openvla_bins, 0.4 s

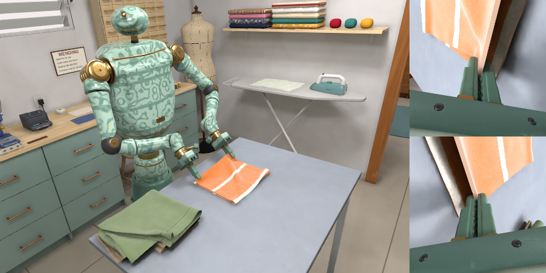R -33 191 1324, 57 80 -18, 44 -48 -76, 3. L 144 104 1489, 57 80 -18, -44 49 76, 3. Base. Camera 1598, -5 -90 -43

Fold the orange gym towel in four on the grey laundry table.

131 123 122 128 127 129 6 131 123 122 131 125 124 1 128 128 128
